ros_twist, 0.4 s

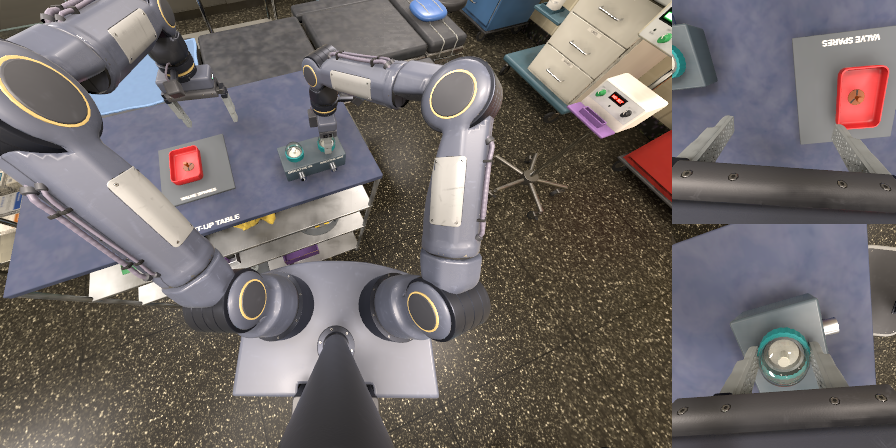R 539 35 73, 0 0 -100, -98 -18 0, 55. L 516 336 179, 0 0 -100, -17 99 0, 110. Base. Camera 31 1 616, 39 0 -92, 1 -100 0

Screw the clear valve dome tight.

right_twist: {linear: {x: 0.000, y: 0.000, z: -0.001}, angular: {x: 0.00, y: -0.01, z: -2.09}}
right_gripper: {position: 0.044}
left_twist: {linear: {x: 0.000, y: 0.000, z: 0.000}, angular: {x: 0.00, y: 0.00, z: 0.00}}
left_gripper: {position: 0.110}
cmd_vel: {linear: {x: 0.000, y: 0.000}, angular: {z: 0.000}}
